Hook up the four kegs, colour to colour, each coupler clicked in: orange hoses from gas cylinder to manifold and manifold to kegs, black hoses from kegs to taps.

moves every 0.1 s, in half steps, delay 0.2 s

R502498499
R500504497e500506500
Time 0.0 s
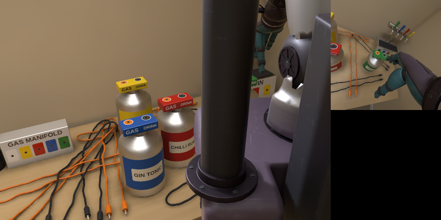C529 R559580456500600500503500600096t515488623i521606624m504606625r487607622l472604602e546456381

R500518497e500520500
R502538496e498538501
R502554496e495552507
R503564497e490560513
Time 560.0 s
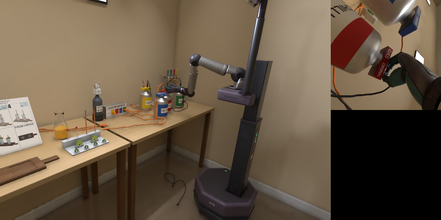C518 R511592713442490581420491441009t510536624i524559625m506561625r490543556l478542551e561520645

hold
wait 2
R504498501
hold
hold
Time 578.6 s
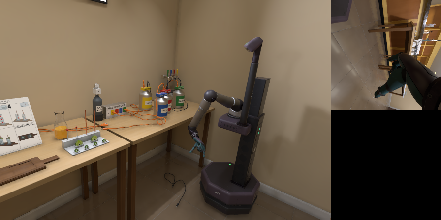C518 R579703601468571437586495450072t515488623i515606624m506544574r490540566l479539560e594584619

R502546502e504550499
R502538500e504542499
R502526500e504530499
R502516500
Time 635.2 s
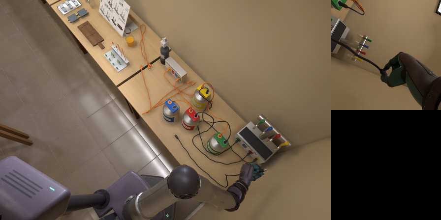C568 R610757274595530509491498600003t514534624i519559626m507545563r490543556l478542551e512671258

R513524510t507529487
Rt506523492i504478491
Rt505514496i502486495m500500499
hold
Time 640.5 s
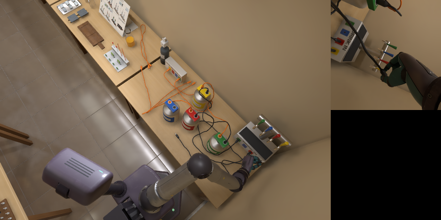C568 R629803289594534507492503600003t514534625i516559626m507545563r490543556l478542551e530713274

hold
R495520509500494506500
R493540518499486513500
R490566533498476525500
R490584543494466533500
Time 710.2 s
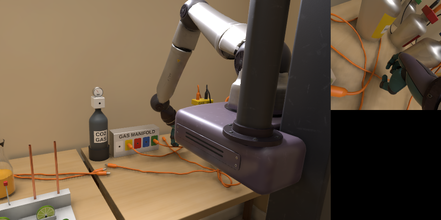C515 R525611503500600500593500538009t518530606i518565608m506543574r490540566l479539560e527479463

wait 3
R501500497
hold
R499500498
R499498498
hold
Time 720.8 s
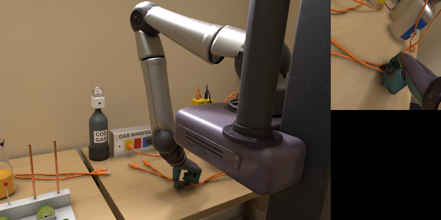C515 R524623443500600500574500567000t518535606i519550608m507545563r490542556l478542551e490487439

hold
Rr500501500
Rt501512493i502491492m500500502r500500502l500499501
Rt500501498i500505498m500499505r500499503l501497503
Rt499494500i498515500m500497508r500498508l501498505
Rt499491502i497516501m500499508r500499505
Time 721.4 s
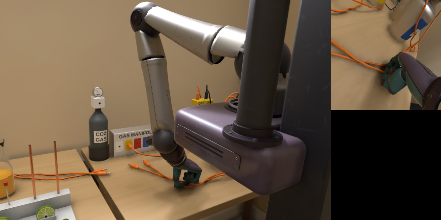C515 R524623443500600500574500567000t518535606i520551607m507545564r490543557l478542552e490487439

Rt500491502i498514501m499500506l500500503
Rt500497501i499505501m499501504r500500502
Ri500501500m500500502r500500502l500500502
Ri500498500r500500502
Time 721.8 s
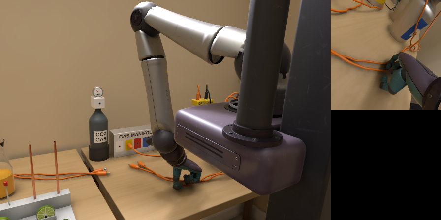C515 R524623443500600500574500567014t517527607i517568608m506543573r490541563l478540556e490487439

Rr500500502l500500502
R502496499
R503482498r500499501l501500501
R503462498
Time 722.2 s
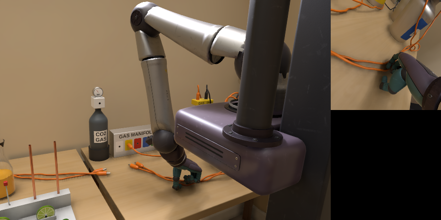C515 R524623443500600500574500567013t517527607i517567608m506543574r490541565l478540558e490487439

R503434501
R503410501l500499501
R503390501
R503382498
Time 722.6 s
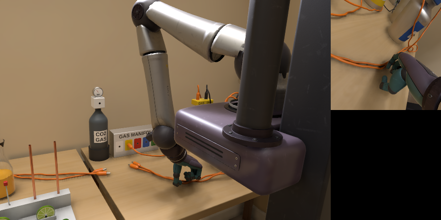C515 R524618443500600500574500567012t517527607i517566608m506543574r490540566l479540559e491482438

R503390498
R503410498
R504442500
hold
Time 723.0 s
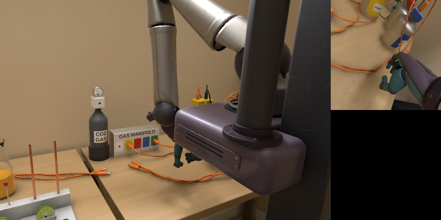C515 R524598443500600500574500567012t517527607i517566608m506543574r490540566l478539560e503458432

R502490499
hold
hold
hold
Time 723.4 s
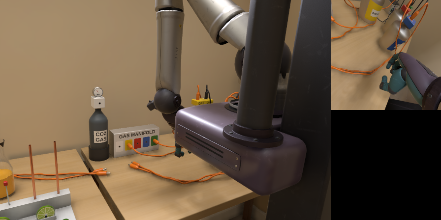C515 R524593443500600500574500567012t517527607i517566608m506543574r490540566l478539560e506454431

Rt501499501i500501502
Rt501494509i498509511
Rt501480516i497523517
Rt500470516i498532514
Rt498468508i500526506
Ri501516499
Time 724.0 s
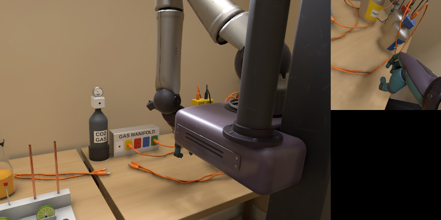C515 R524593443500600500574500567033t518516619i514583623m506543574r490540566l478539560e506454431

Rt498489498
hold
hold
R493498507499488498500t499511501i500489501
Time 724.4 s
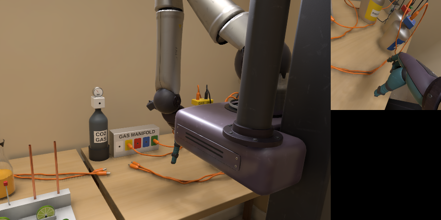C515 R524593443500600500574500567069t516489624i515604624m506543574r490540566l478539560e506454431

R483498515498476497500
R473498521495458492500t500514501i500485501
R470500523493442488500t500512500i500487500
R466500526490430485500t500512500i500487500
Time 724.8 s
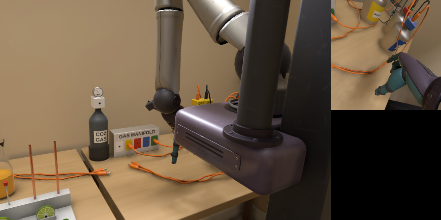C515 R523593444501600499569500573056t515498624i515595625m506543574r490540566l478539560e505454430

R465500527492422484500t500513500i500488500
R460500527494418483500t500512500i500488500
R460500527496418482500t500510500i500488500
R459500525500418481500t500509500i500488500
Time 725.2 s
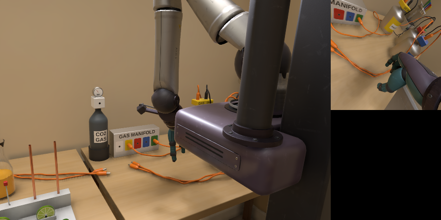C515 R518593448509599496542499591037t515510624i515581625m506543574r490540566l478539560e504454429

R460500527502418480500t500509500i500495500
R459500525504418481500t500509500i500495500
R462500526506418482500t501506498i501492498r500500499l501501499
R461500524508418483500t500503500i500498500r501500500
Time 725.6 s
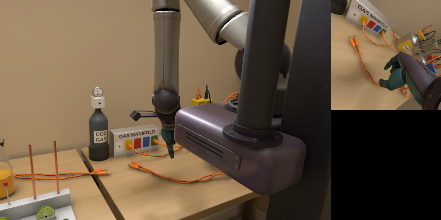C515 R511593453523597503491499600017t515524625i515567625m507543574r490540566l478539560e502455427

R463500523509418485500t500509498i501491498m500500499r500500499
R463502523512418485500t499500501i499503501m500500501r500500501
R464504522512418485500t501507498i501493498m500500499r500500499
R465504524516418488500t500496501i499505501m500500501r500500501
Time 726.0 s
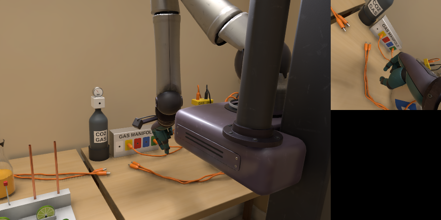C515 R505593457527595517452498588009t515529624i516563625m507543574r490540566l479540559e501456428

R465504524517418489500l500499501
R467506523518418491500
R467506523517416494500
R470508523518416496500
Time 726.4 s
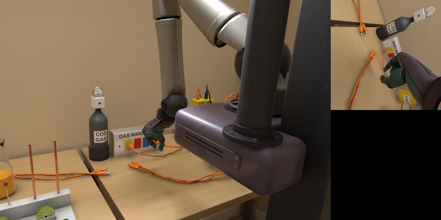C515 R499593462523590536418498557008t515530624i515563625m507543574r490540566l479539559e501459431

R471508525520416497500
R471510525520418502500
R474512526519418504500
R476516526519418504500
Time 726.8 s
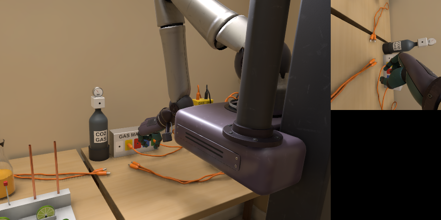C515 R492595467506585552401498514010t515529624i515565625m507543575r490540567l479539560e503463438

R476520526519416507500
R476526526517416508500
R477532528516418511500
R481542526514426510500
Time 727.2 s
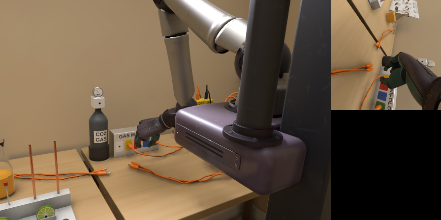C515 R486597472474578558407498462010t515529624i515565625m507543575r490540567l479539560e506472447

R485550521511438510500
R489556516507460507500
R491554508
R495538503501492502500
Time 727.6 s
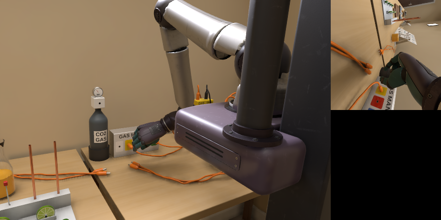C515 R482603476451572549427497431010t515529624i515565625m507543575r490540567l479539560e506480452

R498520501
hold
hold
hold
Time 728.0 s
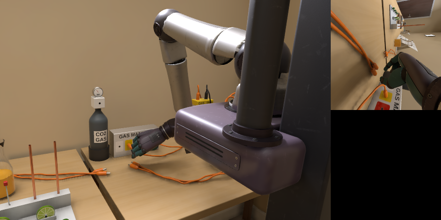C515 R480610477445570545434497425010t515529624i515565625m507543575r490540567l479539560e506489455

R504504502
R506510506
R508516509
R507520512
R506522510
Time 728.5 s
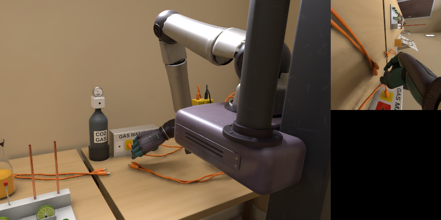C515 R480611477445570545434497425010t515529624i515565625m507543575r490540567l479539560e506490456

R504524507
R504524502
R503524501
R503520501
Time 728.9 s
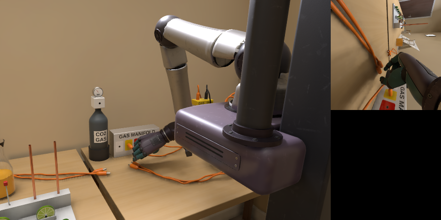C515 R481614479445571545434497425010t515529624i515565625m507543575r490540567l479539560e507493457

R502518499
R504518500
R503520498
Ri500501501
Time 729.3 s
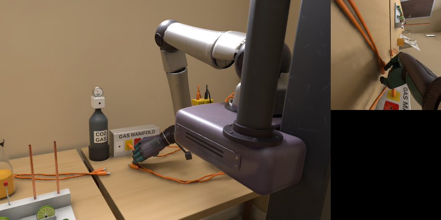C515 R481617479444570545434497425010t515529624i515565625m507543575r490540567l479539560e508497458

R503518498500500496500
hold
Ri500501501
hold
